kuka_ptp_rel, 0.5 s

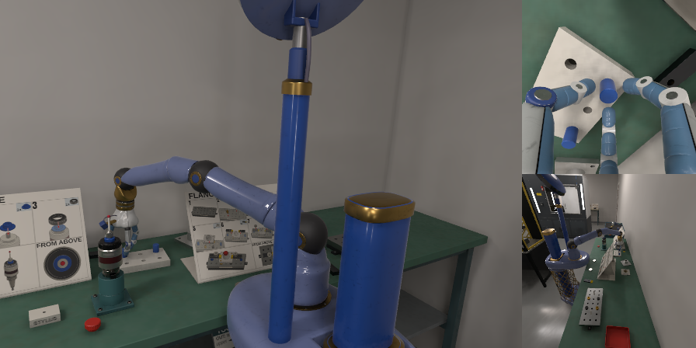R joints -28 67 4 40 -4 69 29, 639 323 55, 6 4 -100, 100 2 6, 38, tips 0 -27 146, 24 13 147, -24 13 147. Torso joints 587. Base. Camera -664 606 641, 82 -52 -23, -53 -85 5

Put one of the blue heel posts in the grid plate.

PTP_REL {A1 -0.02, A2 0.67, A3 -0.03, A4 0.13, A5 -0.01, A6 -0.80, A7 0.02}
GRIP(32.4)
SET_thumb({thumb_x 0.0, thumb_y 3.6, thumb_z 0.0})
SET_index({index_x -3.0, index_y -1.4, index_z 0.0})
SET_middle({middle_x 4.1, middle_y -1.8, middle_z -0.2})
